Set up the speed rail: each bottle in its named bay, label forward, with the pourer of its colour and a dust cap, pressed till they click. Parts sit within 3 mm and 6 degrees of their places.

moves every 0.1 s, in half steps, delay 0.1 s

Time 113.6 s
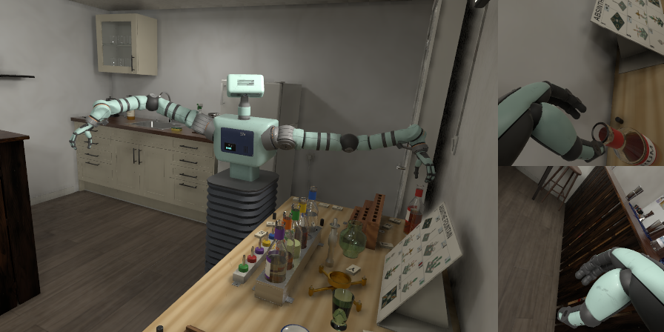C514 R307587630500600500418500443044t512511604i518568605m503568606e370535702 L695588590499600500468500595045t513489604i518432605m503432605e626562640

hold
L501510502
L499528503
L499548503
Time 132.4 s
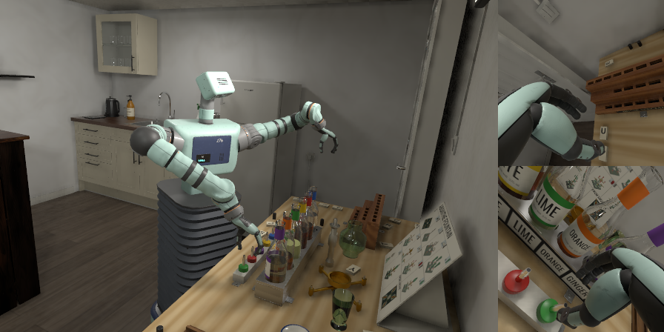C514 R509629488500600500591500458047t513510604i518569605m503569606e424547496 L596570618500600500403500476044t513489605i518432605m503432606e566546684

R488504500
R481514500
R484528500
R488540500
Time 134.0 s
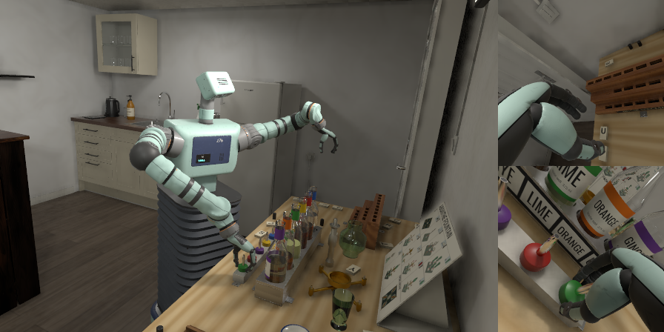C514 R506645488500600500591500458027t513517605i518558605m503557605e424559495 L596570618500600500403500476044t513489605i518432605m503432606e566546684

R498494501t502530489i499482494m501490496
R498482501t502528490
R496468500t501522494i499485496m501490497
R497454502t501520494i500486496m500491497
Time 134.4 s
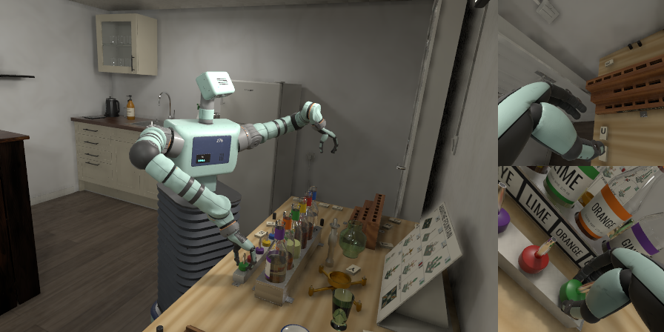C514 R506642488500600500591500458025t513519604i517558605m504557605e423556495 L596570618500600500403500476044t513489605i518432605m503432606e566546684

R500442507
R508424516
R517408527
R525400534
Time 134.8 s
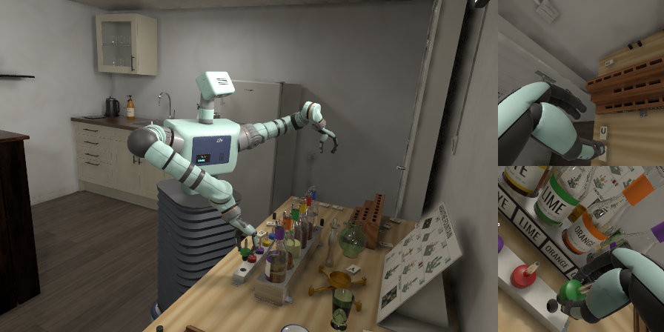C514 R508626491500600500591500458025t513519604i518557605m503556606e423545497 L596570618500600500403500476044t513489605i518432605m503432606e566546684

R532400534502500499500t502521494
R541400534
R546402530
R553406526
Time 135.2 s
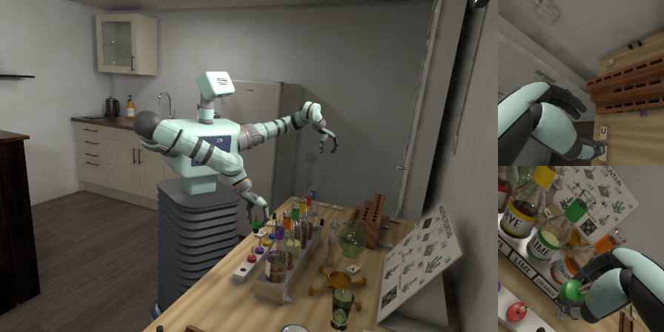C514 R517605498500600500591500458025t513519604i518557605m503556606e427533501 L596570618500600500403500476044t513489605i518432605m503432606e566546684

R560408522
R566412521
R572420519
R575438516
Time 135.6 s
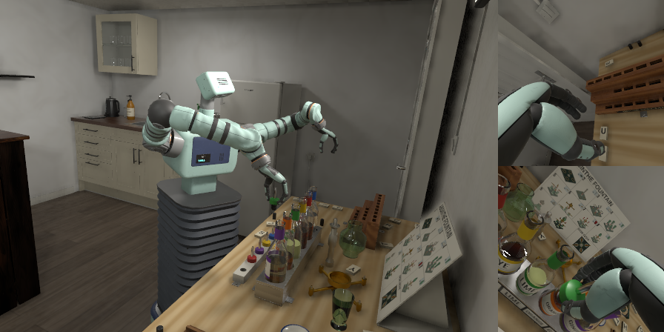C514 R533586503500600501591500458025t513519604i518557605m503556606e439526508 L596570618500600500403500476044t513489605i518432605m503432606e566546684

R572460510t502522494i499486496
R555486506t503525492i499484495m501490496
R535504500t503528490i499482494m501489496
R515506498t503526491i499483494
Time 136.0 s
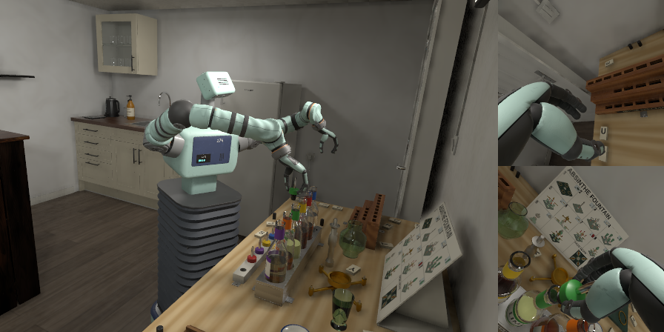C514 R546582504500600501591501458025t513519604i518557605m503556605e450528513 L596570618500600500403500476044t513489605i518432605m503432606e566546684

Rt502521494i499487496m500492497
hold
hold
R498504501
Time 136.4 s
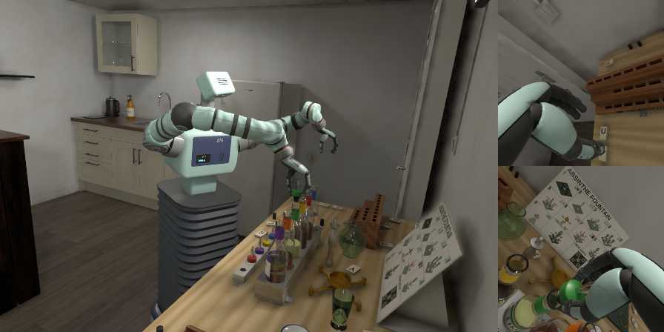C514 R546583504500600500591500458025t513519604i518557605m503556605e451528513 L596570618500600500403500476044t513489605i518432605m503432606e566546684

R500512500
R497516499
R496516500
R496520500
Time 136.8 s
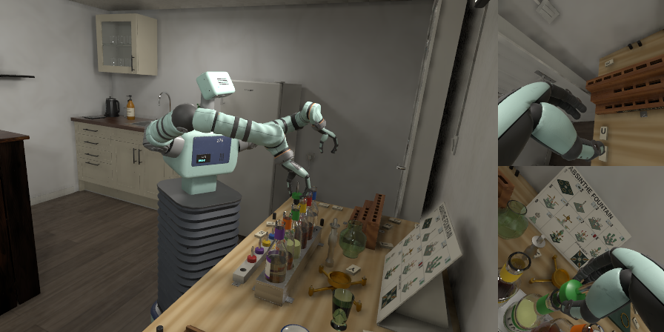C514 R547586504500600500591500458025t513519604i518557605m503556605e451530512 L596570618500600500403500476044t513489605i518432605m503432606e566546684

R496522500t501516496i499490497m501494498
R496520500t500506499i500497499m500498499
R498516501t500499500i500501500m500501500
R498510501t500499500i500501500m500501500
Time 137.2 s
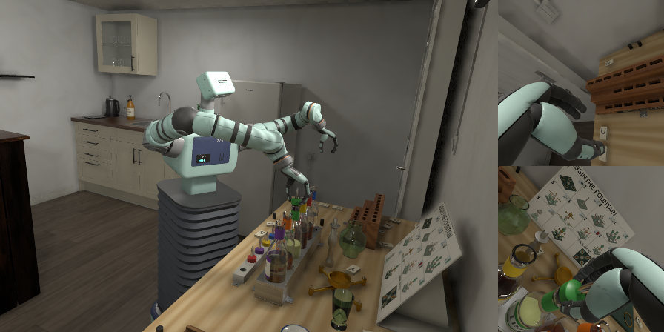C514 R547591504500600500591500458027t513518605i518559605m503557606e452532512 L596570618500600500403500476044t513489605i518432605m503432606e566546684

Rt500498500i500502500m500502500
Rt500498500i500502500m500502500
R496496500t500496500i500505500m500506500
R497488502t500498500i500503500
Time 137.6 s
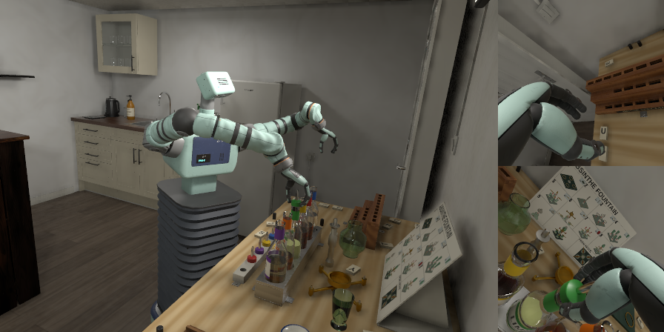C514 R547592504500600500591500458033t513515605i518561605m503560606e452533512 L596570618500600500403500476044t513489605i518432605m503432606e566546684

R495480503t500500499m500503500
R495478503t500501500
R495480503
R497486502
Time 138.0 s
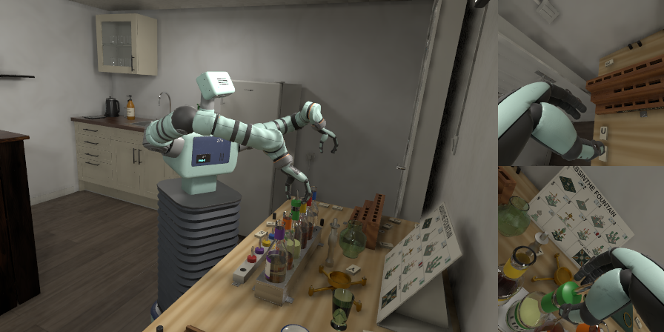C514 R546588504500600500591500458036t513515604i518563605m503563606e451531512 L596570618500600500403500476044t513489605i518432605m503432606e566546684

Rt500501500
hold
Rt500503500i500497500m501496500
Rt500508500i500492500m501491500
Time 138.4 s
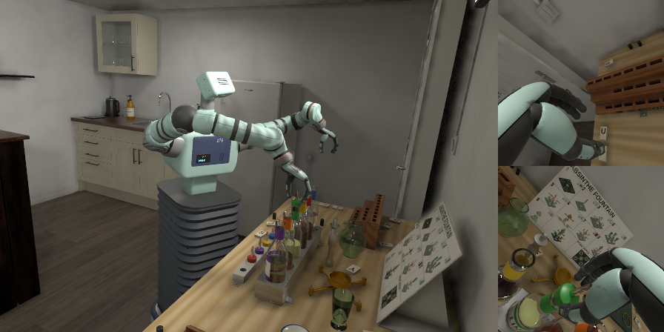C514 R546588504500600500591500458034t513516605i518563605m503562606e451530512 L596570618500600500403500476044t513489605i518432605m503432606e566546684

Rt500503500i500497500m500498499
Rt500512497i500493498m500496498
Rt500503500i500496500m500495500
Rt500503500m500496500
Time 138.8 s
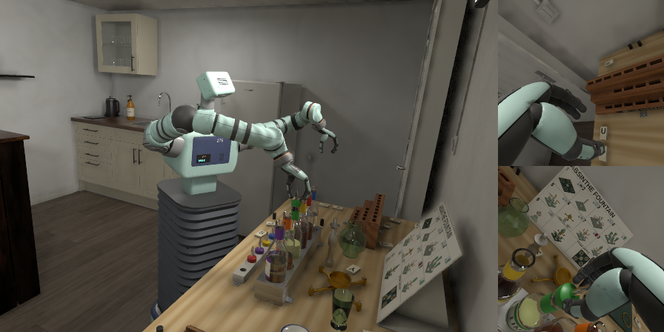C514 R546588505500600500591500458018t513525603i518555604m504556605e451530512 L596570618500600500403500476044t513489605i518432605m503432606e566546684

Rt500500501i500498501m500496501
Rt500499500i500499500m500499500
Rt501511497i500492498m500496499
Rt500501500i500499500m500499500
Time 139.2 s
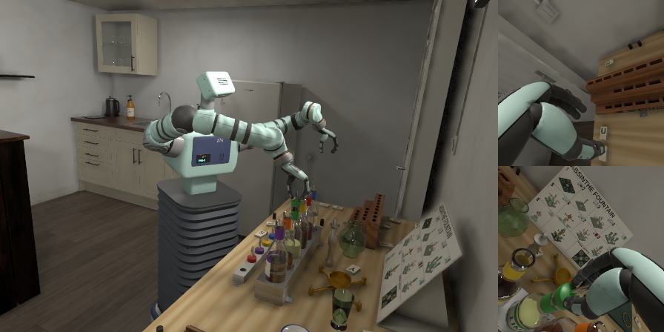C514 R546588504500600500591500458013t513526604i518552605m504552605e451530512 L596570618500600500403500476044t513489605i518432605m503432606e566546684

Rt500504499i500497499m500498499
Rt500510497i500493498m500496499
Rt500499500i500501500m500500501
R497502499t500503500i500498500m500499500
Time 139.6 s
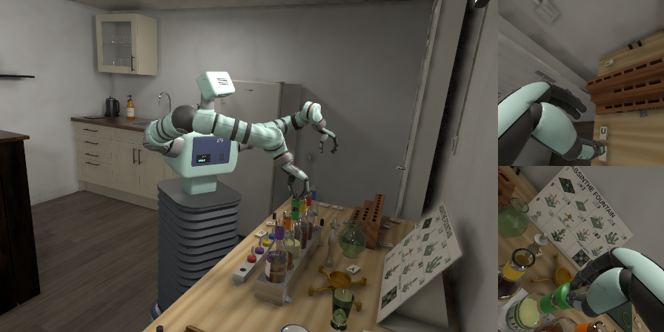C514 R546588505500600500591500458003t513532602i518547604m504549604e451530512 L596570618500600500403500476044t513489605i518432605m503432606e566546684

R497506499t499493503i500506502m500503501
R497512499t499494502i500504501m500504501
R498514497m500505502
R498518497t500498500i500501500m500506503
